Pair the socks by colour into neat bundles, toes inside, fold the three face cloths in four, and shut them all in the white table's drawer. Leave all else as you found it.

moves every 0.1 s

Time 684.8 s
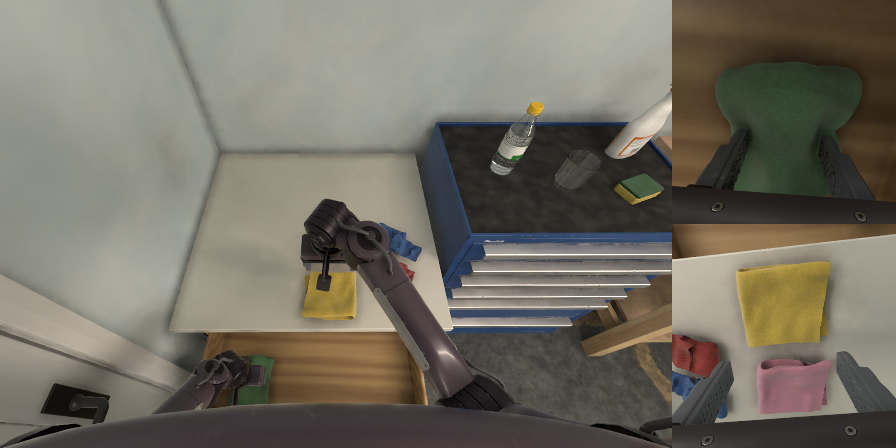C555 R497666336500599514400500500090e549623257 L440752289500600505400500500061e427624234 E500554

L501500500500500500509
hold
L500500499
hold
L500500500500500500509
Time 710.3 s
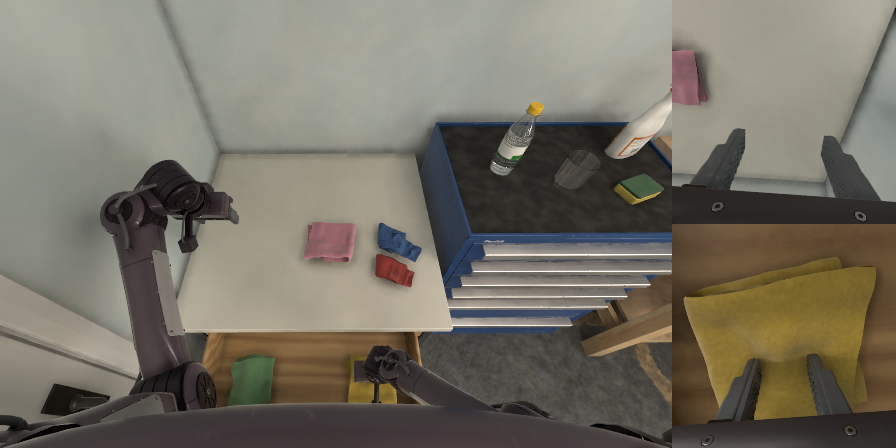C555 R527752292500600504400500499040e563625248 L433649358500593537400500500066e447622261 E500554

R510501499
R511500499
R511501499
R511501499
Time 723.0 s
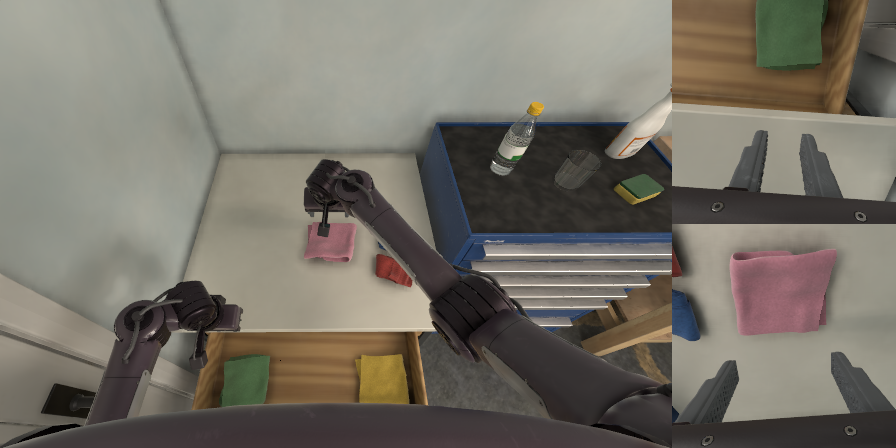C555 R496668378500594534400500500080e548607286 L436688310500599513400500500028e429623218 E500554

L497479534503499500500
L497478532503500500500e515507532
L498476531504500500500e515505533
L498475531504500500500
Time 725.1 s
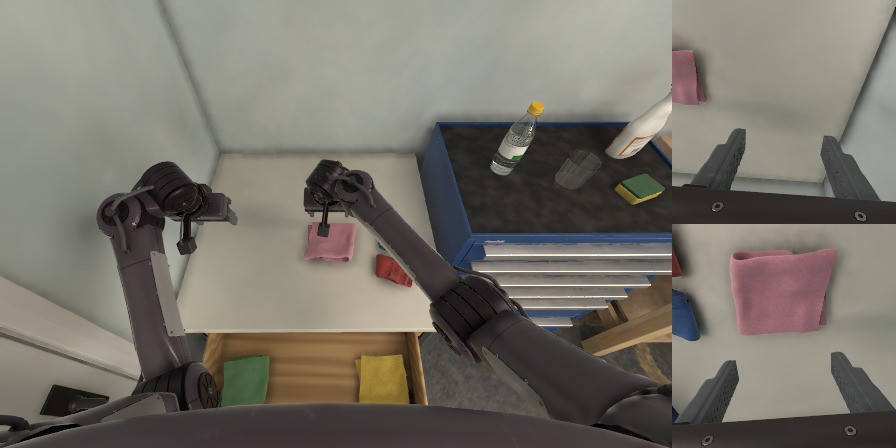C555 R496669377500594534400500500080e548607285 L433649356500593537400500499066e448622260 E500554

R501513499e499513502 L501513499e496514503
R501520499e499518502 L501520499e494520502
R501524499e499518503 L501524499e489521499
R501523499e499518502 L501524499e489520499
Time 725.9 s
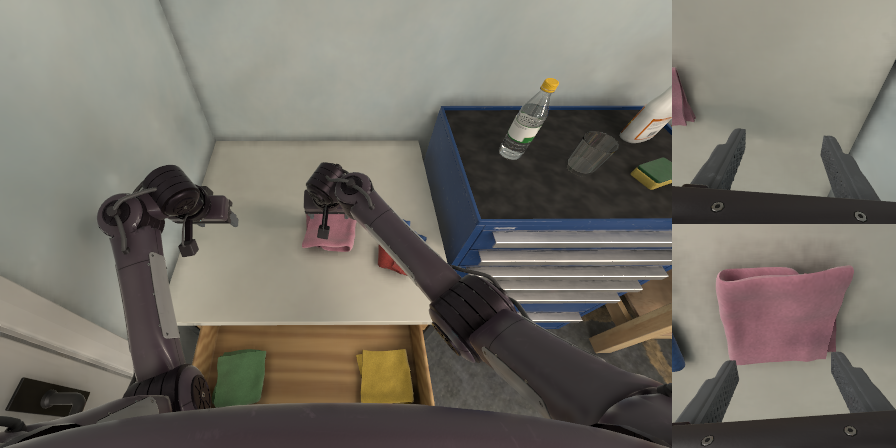C555 R496670377500594534400500500080e548607286 L433650356500593537400500499066e445623259 E500554

R501518499e499518502 L501517499e497519502
R501518499e499518502 L500517499e498519502
R501518499e499518502 L500518499e497519502
R501515498e500518502 L501516499e500519504
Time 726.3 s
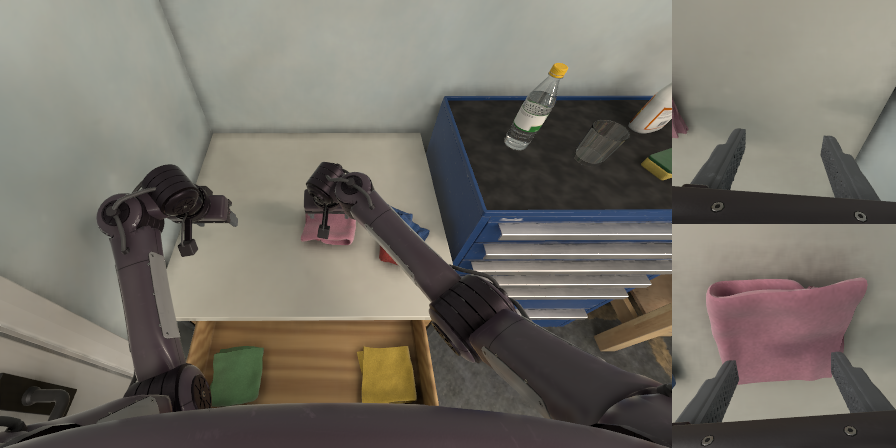C555 R496670377500594534400500500080e548607285 L433650356500593537400500499066e445623259 E500554

R501509498e500515502 L501509499e505515506
Re499507502 Le503507504
hold
hold
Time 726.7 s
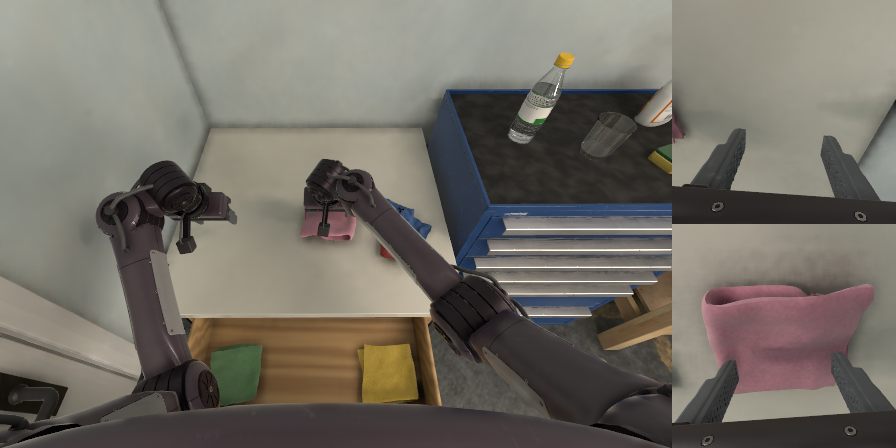C555 R496668377500594534400500500080e548607285 L433648357500593537400500499066e448622260 E500554

hold
hold
R501505504501500500500
R502509508502500500497
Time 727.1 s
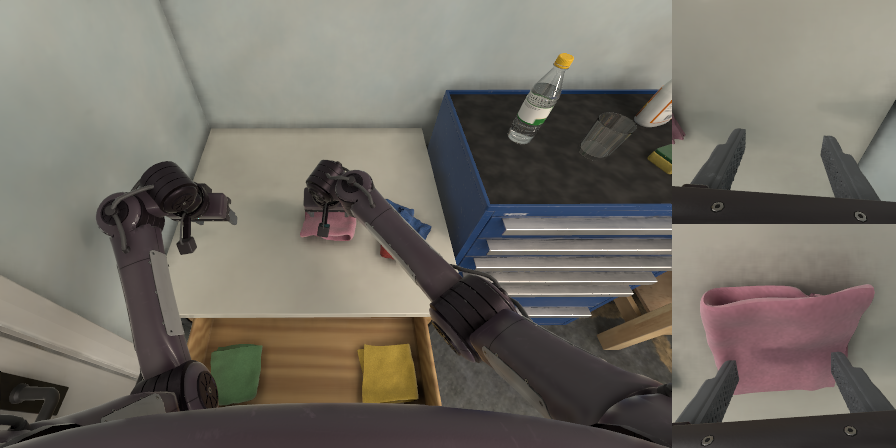C555 R496669378500594534400500500080e548606286 L433649357500593537400500499066e447622260 E500554

R503511509502500500500
R502511509502499500500
R502510509502499500500
R502510508502500501500
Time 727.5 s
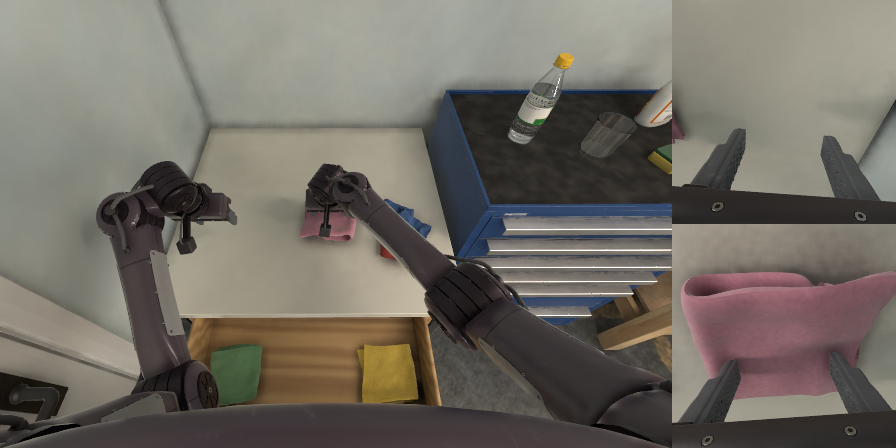C555 R497675383500593537400501499077e545603289 L433648356500593537400500499066e447622260 E500554

R502505505
hold
hold
R502500498
hold
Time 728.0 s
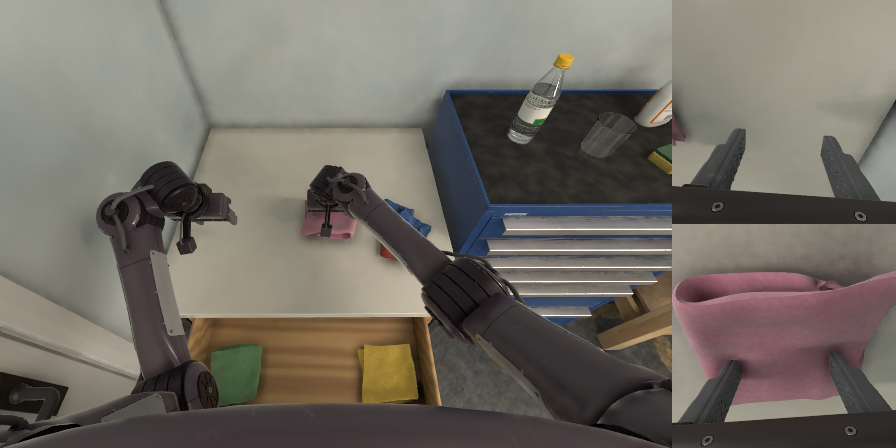C555 R497676384500593538400500500077e545602290 L433649357500593537400500499066e448622260 E500554

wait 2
R501500499
R501501499
R501501499
hold
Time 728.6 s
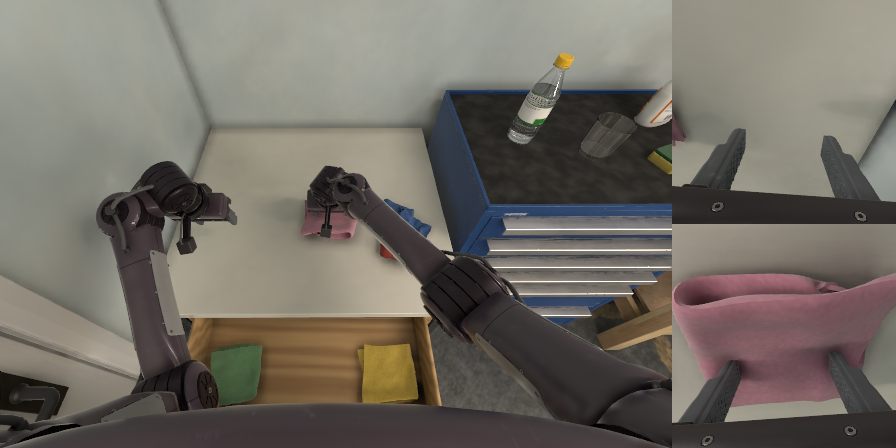C555 R497677384500593538400500500077e544602290 L433648357500593537400500499066e447622260 E500554

R501501499
hold
R501501500
hold
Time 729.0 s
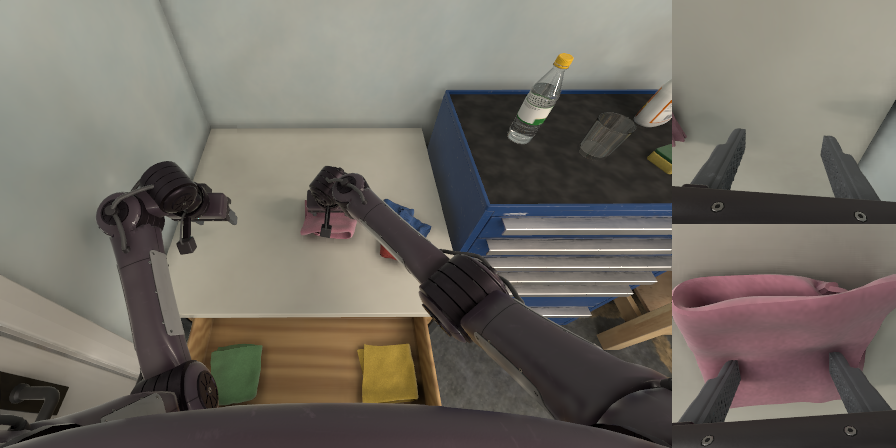C555 R497677385500593538400500500077e544601291 L433648357500593537400500499066e447622261 E500554

R502501499500500500490 L501499499
hold
R502502499
hold
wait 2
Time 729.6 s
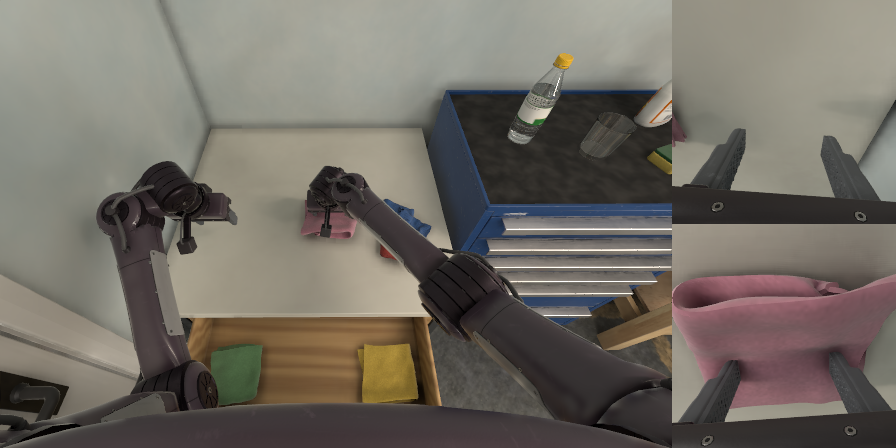C555 R497677385500593538400500500077e543601291 L433648357500593537400500499066e447622261 E500554

R502502500
hold
hold
R501502498
R501502498500500500490
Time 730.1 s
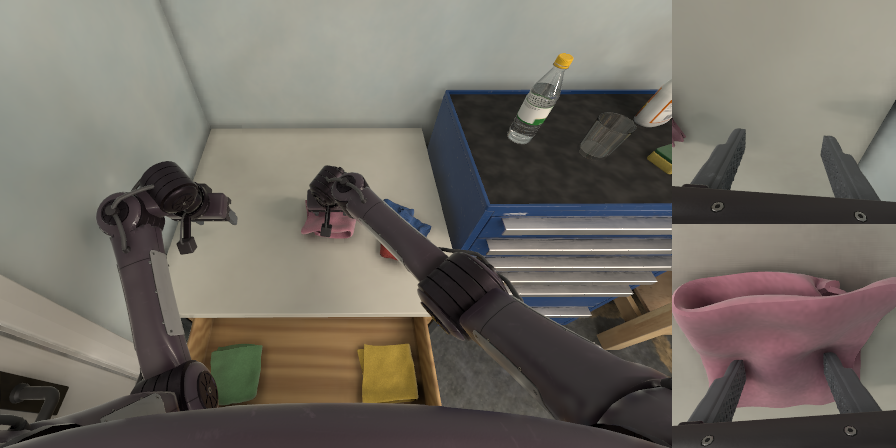C555 R497677385500593538400500500068e543601291 L433649357500593537400500499066e447622261 E500554

hold
R501503498
R501502498500500501500
R501502498500500501490
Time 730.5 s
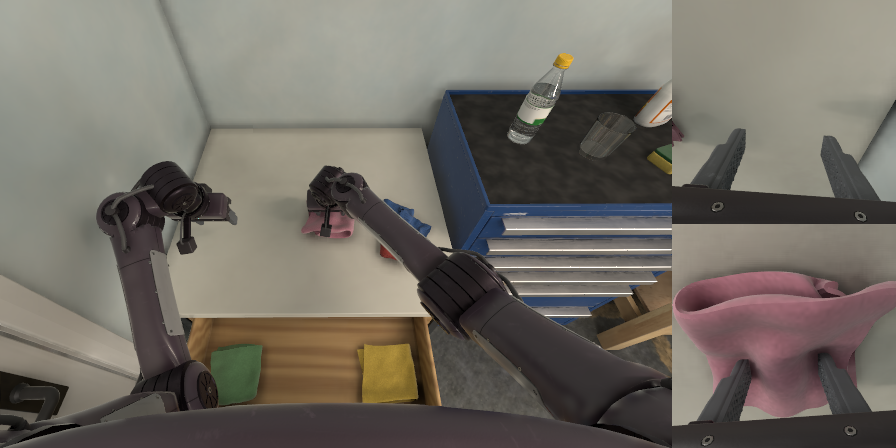C555 R497677385500592538400500500051e543600291 L433648357500593537400500499066e447622261 E500554

hold
hold
hold
R501503498500500500490
hold
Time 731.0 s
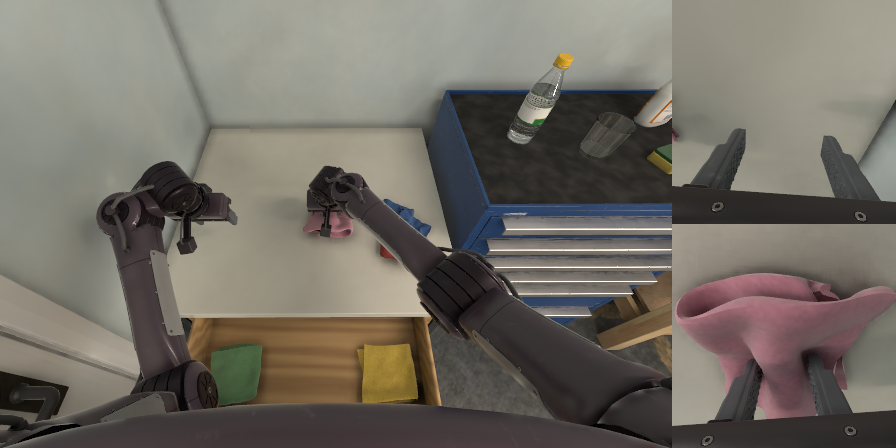C555 R497677386500592538400501500039e543600291 L433648357500593537400500499066e447622261 E500554

hold
hold
R502503497499500501490
hold
R502503497500500500497
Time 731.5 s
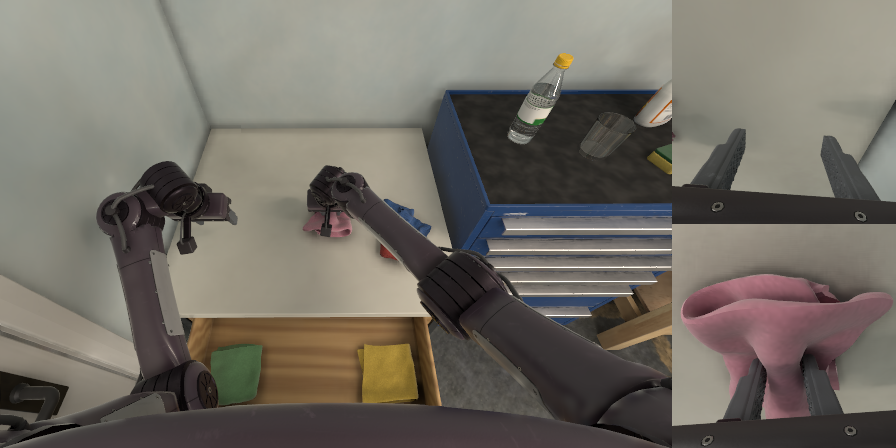C555 R497677386500593538400500500031e543600291 L433649357500593537400500499066e447622261 E500554

R501503497500500500500
R501503498499500500490
hold
hold
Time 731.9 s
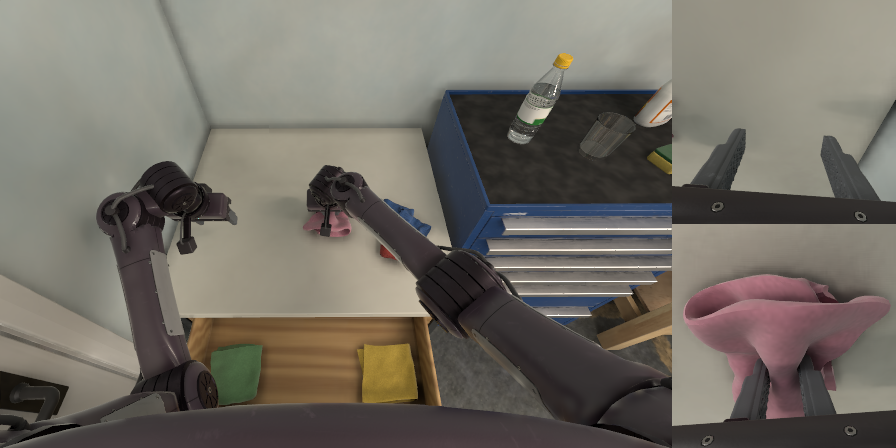C555 R497677386500593538400501500024e542600292 L433648357500593537400500499066e447622261 E500554

hold
R502503497500500501490
R502503497500500501490
R502504497500500500490
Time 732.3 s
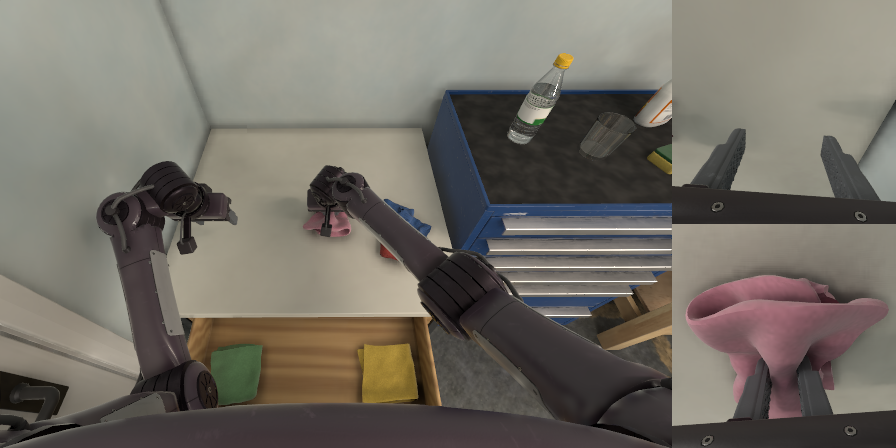C555 R497677386500592538400500500021e543600291 L433649357500593537400500499066e447622261 E500554

hold
R502503497499500500490
hold
hold
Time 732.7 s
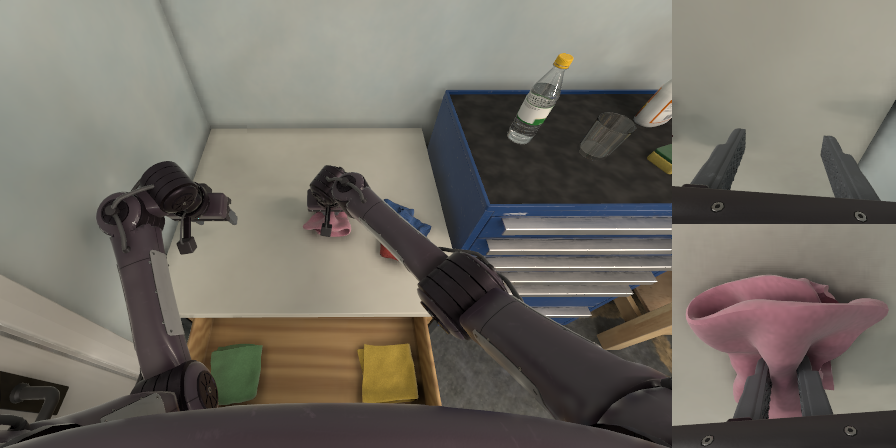C555 R497677386500593538400500499021e543600291 L433649357500593537400500499066e447622261 E500554

hold
R502504497
R502504497500500500490
R501504497500500500490
R502504498499501500490
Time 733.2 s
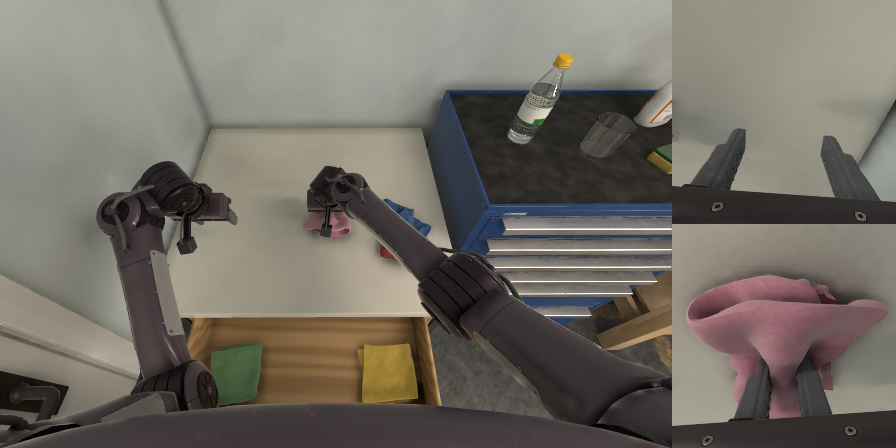C555 R497677386500592538400500499020e543601291 L433648357500593537400500499066e447622261 E500554

hold
hold
R501504497500500500500
hold
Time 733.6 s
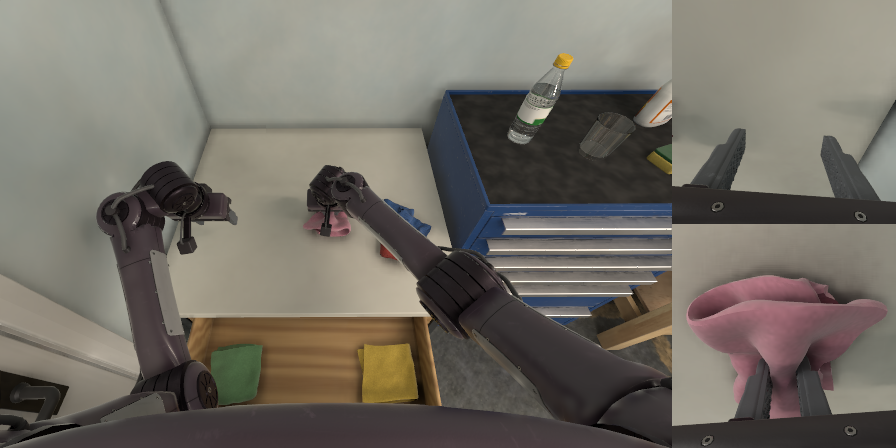C555 R497677386500592538400500500019e543600291 L433649357500593537400500499066e447622261 E500554

hold
hold
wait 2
R502498495
R502492493
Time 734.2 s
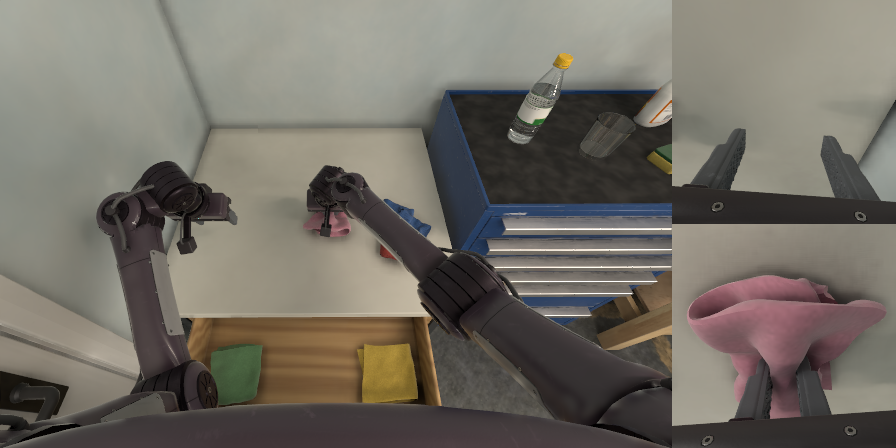C555 R497677385500592538400500500019e544601291 L433649357500593537400500499066e447622261 E500554

R502488492
R502486492
R502485493
R501485493
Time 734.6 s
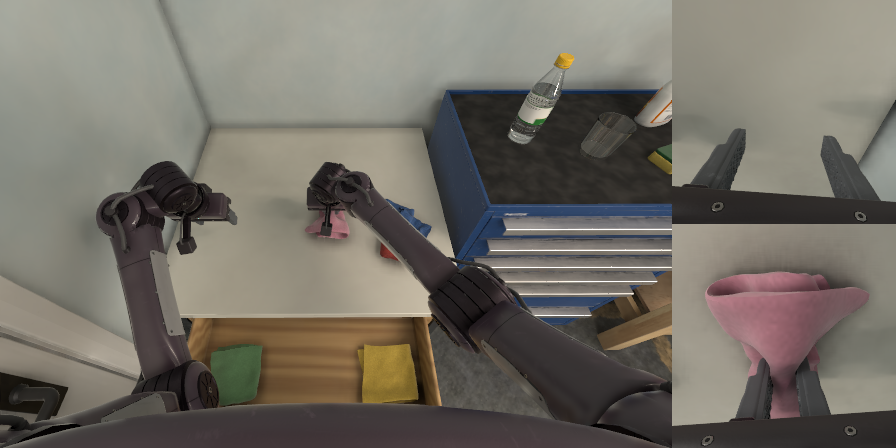C555 R497671382500593538400500500018e547605288 L433648356500593537400500499066e448622260 E500554

R501485493499500500500
R501485494
R501486494
R501487494
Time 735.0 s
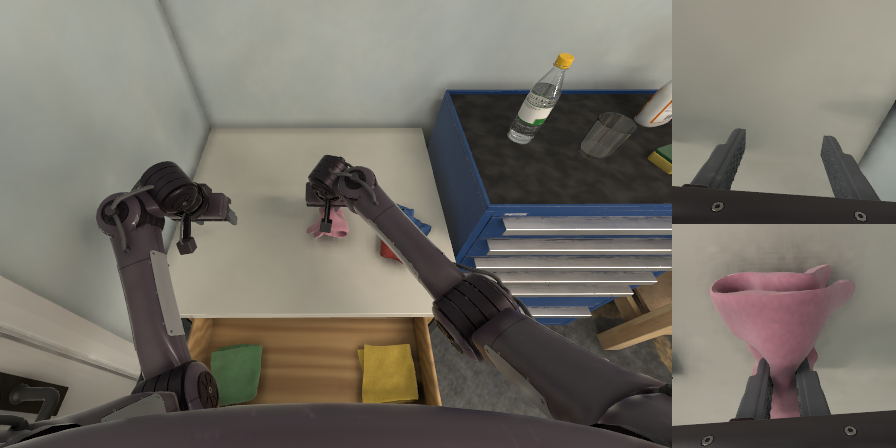C555 R497665380500593537400500500018e549607286 L433649356500593537400500499066e448622260 E500554

R501491496
hold
hold
R501499499
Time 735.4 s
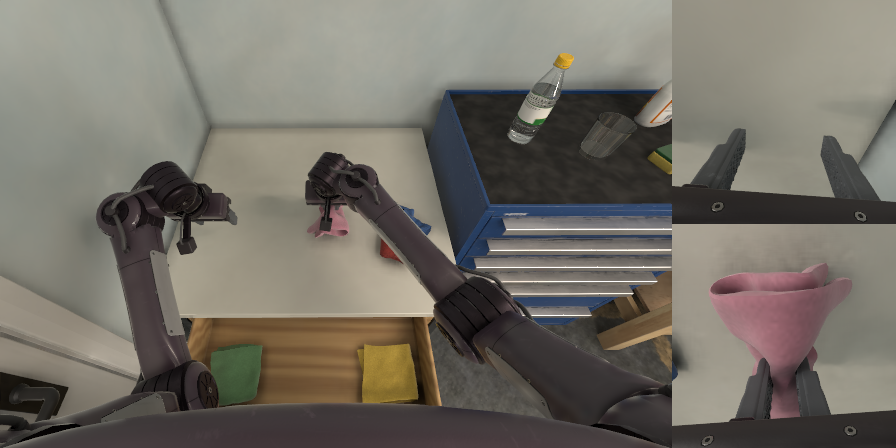C555 R497663379500593537400500500018e549607285 L433649356500593537400500499066e448622260 E500554

hold
R501499496
R500497483
R499495468
R498495461500501500500
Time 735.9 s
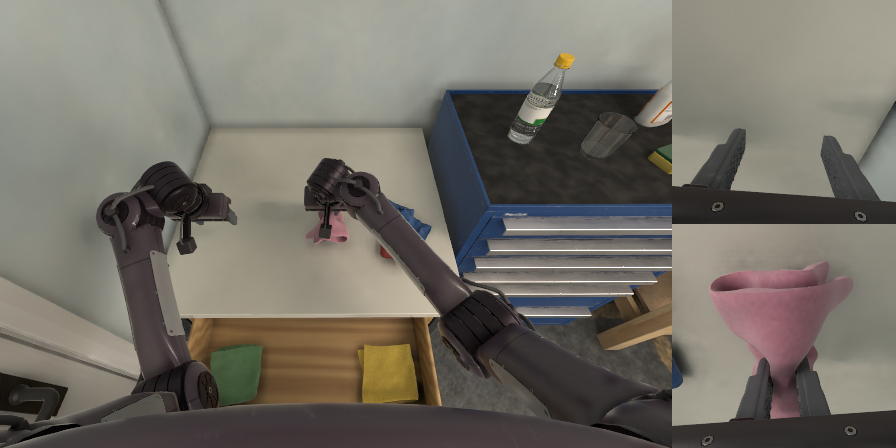C555 R497662372500593537400500499018e552612280 L433649356500593537400500499066e448622260 E500554

R498496460
R498497460
R498498461
R497498461
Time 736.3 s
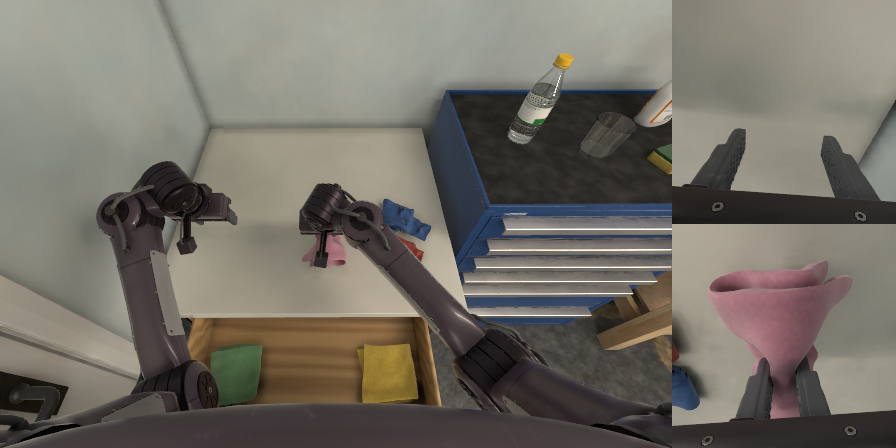C555 R495661355500593537400500500018e557619269 L433649357500593537400500499066e447622261 E500554

R497498461
R498499461
R497500461
R496500460
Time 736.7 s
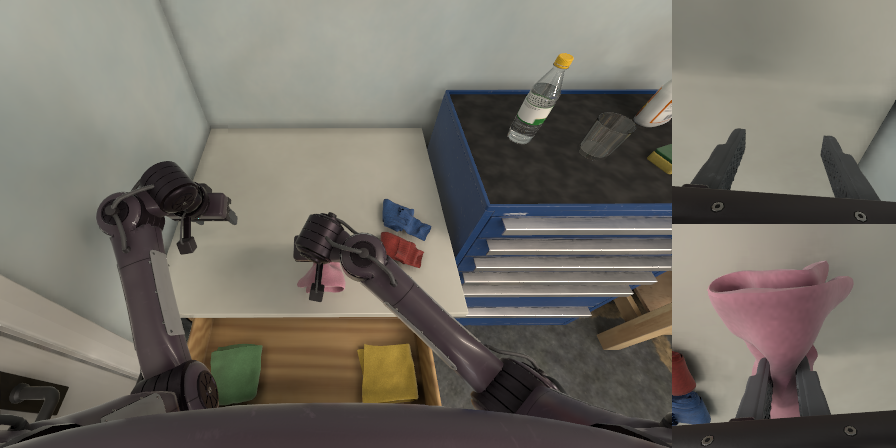C555 R494660338500593537400500500018e563622261 L433649357500593537400500499066e447622261 E500554

R496500459
R496502456
R496504453
R495506453
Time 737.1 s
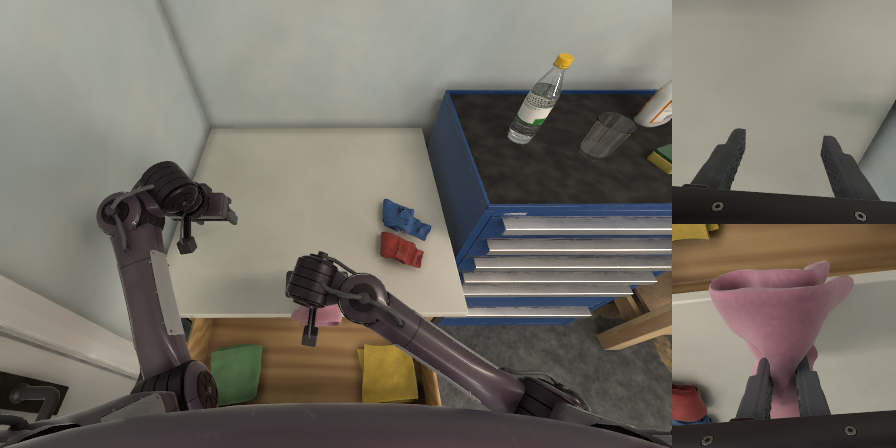C555 R492661319500593537400500500018e571623256 L433649357500593537400500499066e447622261 E500554

R494507454
R495508458
R495510465
R495511474
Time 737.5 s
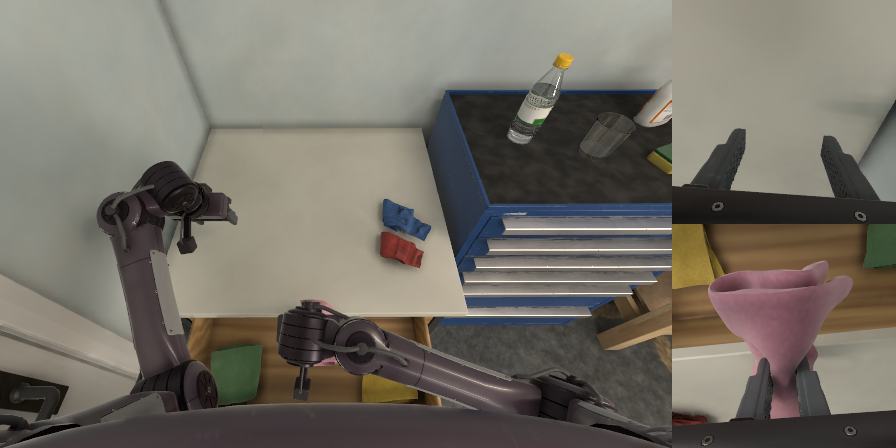C555 R490665301500593537400500500018e576621258 L433649357500593537400500499066e447622261 E500554

R495512483
R496517489499500500500
R496523493
R496528495499500500500
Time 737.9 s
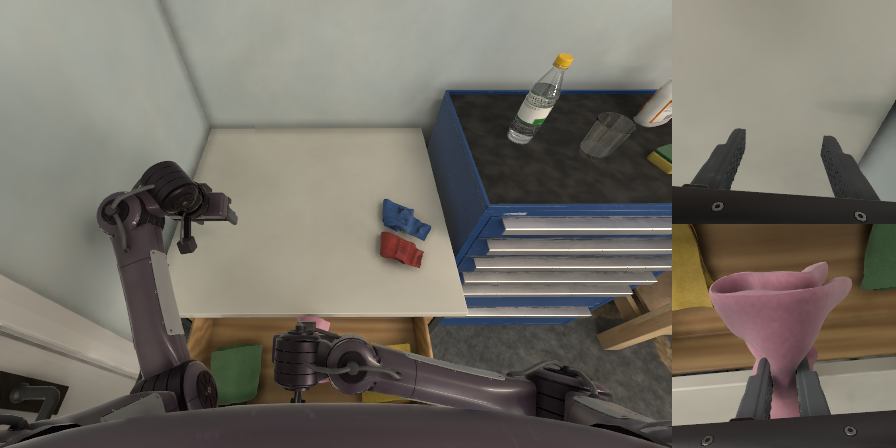C555 R487673296500593536400500500018e576620260 L433649357500593537400500499066e447622261 E500554

R497532496498500500500
R497533496
R497533496499500500500e493500506
R498530498499500500500e492500506
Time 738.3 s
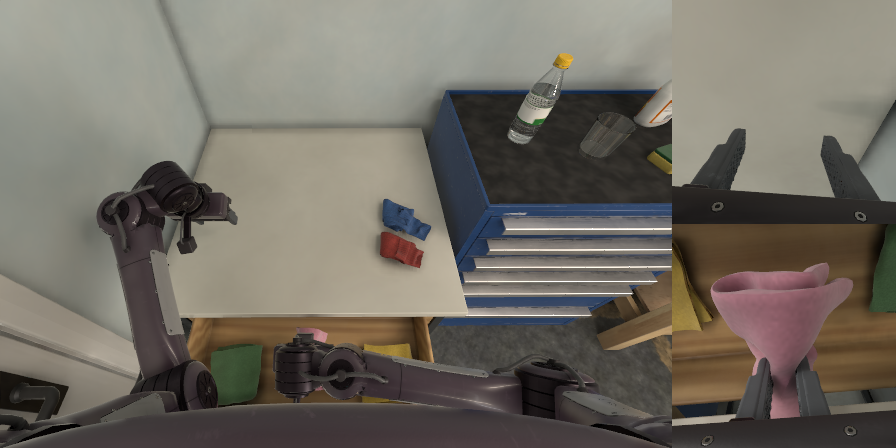C555 R486688294501594535400500500018e573620262 L433648357500593537400500499066e447622261 E500554

R498527498
R499524498498500501500
R499522499
R499521500499500500500
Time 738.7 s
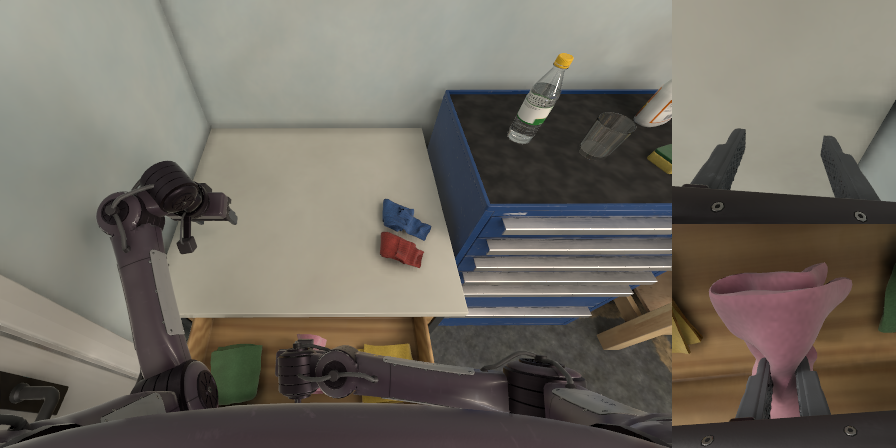C555 R485699294500595532400500500018e570621263 L433648357500593537400500499066e447622261 E500554

R499521501499500500500
R499520501498500500500
R500517501
R501510500
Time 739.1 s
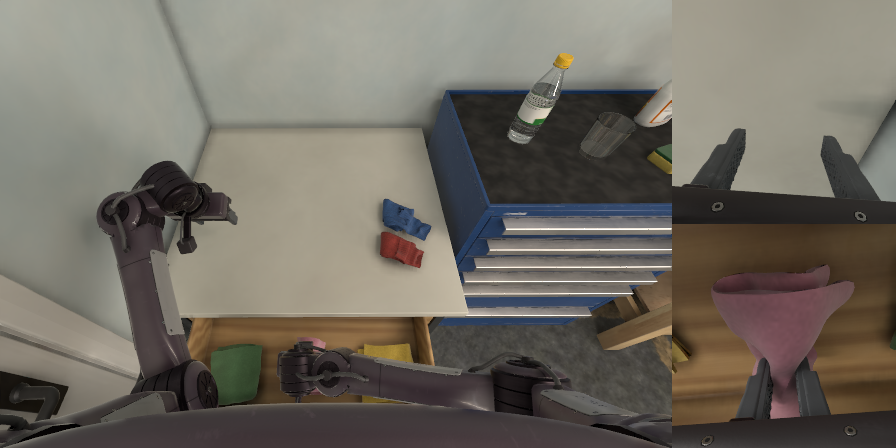C555 R485708295500595530400500500018e566621262 L433648357500593537400500499066e447622261 E500554

R500503499
hold
hold
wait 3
R501499500
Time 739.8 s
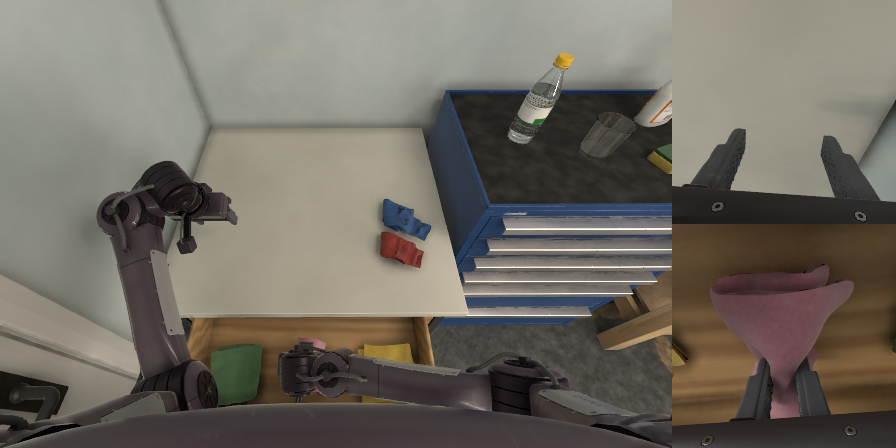C555 R484709295500595530400500500018e566621262 L433648357500593537400500499066e447622261 E500554

hold
hold
R500500499
hold
R502502500
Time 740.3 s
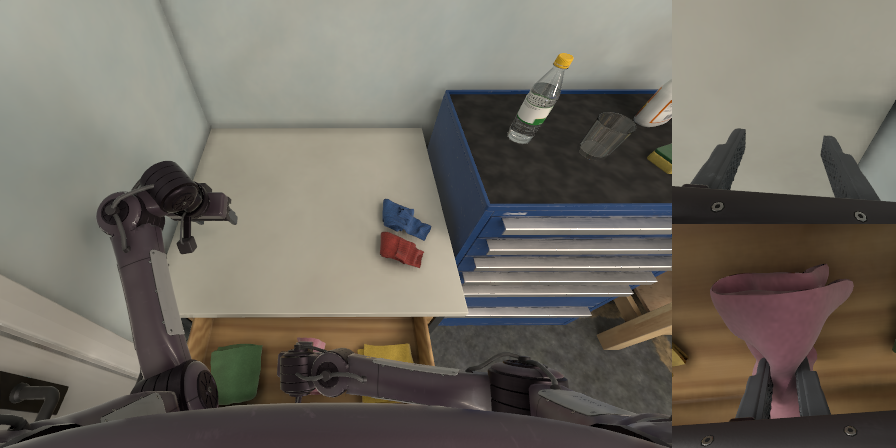C555 R484709295500595530400500500018e566621262 L433648357500593537400500499066e447622261 E500554

R506507500
R509510501
R510511501
R510510501
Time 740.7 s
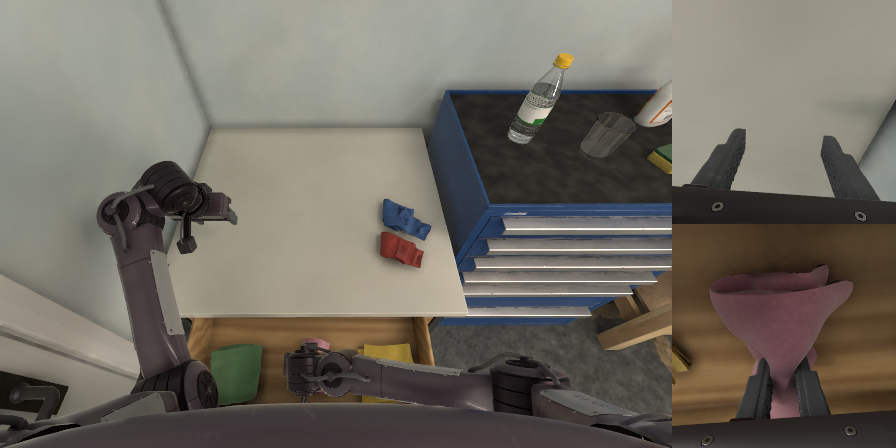C555 R487714296500595530400500500018e567621262 L433648357500593537400500499066e447622261 E500554

R510508501
R512506502
R513506502e507498503
R513505502
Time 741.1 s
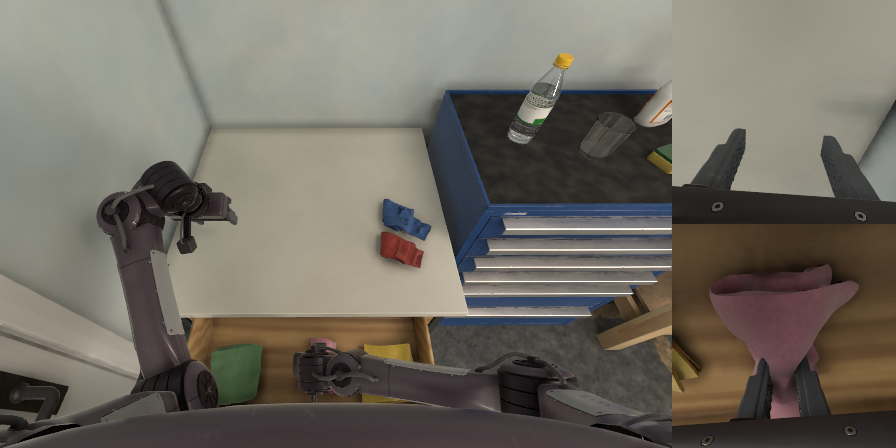C555 R492717297500595530400500500018e569621263 L433648357500593537400500499066e447622261 E500554

R512505502
R510505502
R507506501
R505507500
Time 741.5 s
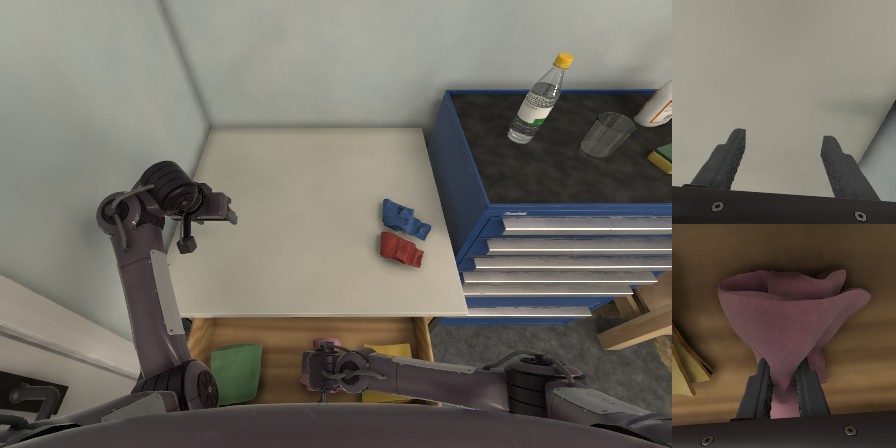C555 R496719298500595530400500500018e571620263 L433648357500593537400500499066e447622261 E500554

R503508500
R503507500
R501505499
hold
